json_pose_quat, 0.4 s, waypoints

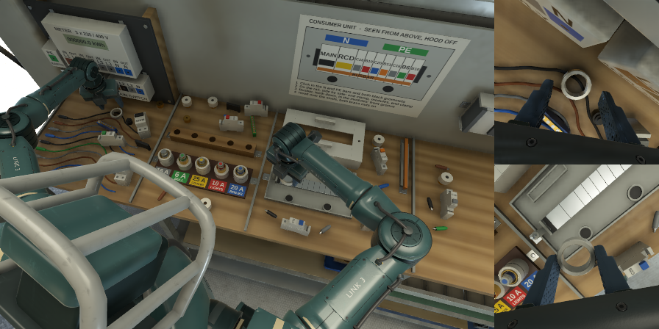R 497 -101 138, 12 -4 -99, -27 -96 1, 44. L 536 583 60, 17 10 -98, 56 -83 1, 57. Base. Camera 58 -196 943, 45 23 -86, 44 -90 -1
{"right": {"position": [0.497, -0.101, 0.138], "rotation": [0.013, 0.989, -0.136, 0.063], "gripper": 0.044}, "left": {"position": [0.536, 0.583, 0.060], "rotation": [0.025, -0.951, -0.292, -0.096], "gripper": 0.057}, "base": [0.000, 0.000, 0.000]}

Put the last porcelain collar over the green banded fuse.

{"right": {"position": [0.487, 0.052, 0.137], "rotation": [0.007, 0.996, -0.065, 0.066], "gripper": 0.034}, "left": {"position": [0.536, 0.582, 0.057], "rotation": [0.029, -0.951, -0.290, -0.098]}}
